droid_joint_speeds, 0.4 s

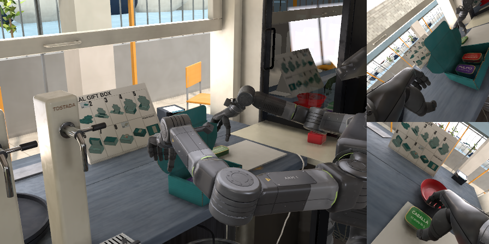R joints 72 45 -52 70 57 -72 33, 642 -351 92, 4 15 -99, 98 -22 1, 71, tips 15 4 124, 21 89 126, 4 90 126, -13 90 122, -28 92 108. L joints 103 57 -89 95 100 -49 -3, 551 208 203, 20 -17 -97, -73 63 -26, 41, tips 15 -18 124, 21 -75 125, 4 -75 125, -13 -75 122, -28 -78 109. Torso joints 379. Base. Camera -117 1232 729, 48 -82 -31, -86 -50 -2

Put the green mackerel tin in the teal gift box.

[-0.08, -0.01, 0.00, -0.02, -0.04, 0.08, 0.01, 0.27, 0.000, 0.000, 0.000, 0.000, 0.000, 0.000, 0.000, 0.000, 0.000, 0.000, 0.000, 0.000, 0.000, 0.000, 0.000, 0.00, 0.00, 0.00, 0.00, 0.00, 0.00, 0.00, 0.57, 0.000, 0.000, 0.000, 0.000, 0.000, 0.000, 0.000, 0.000, 0.000, 0.000, 0.000, 0.000, 0.000, 0.000, 0.000, 0.000, 0.000, 0.000, 0.000]
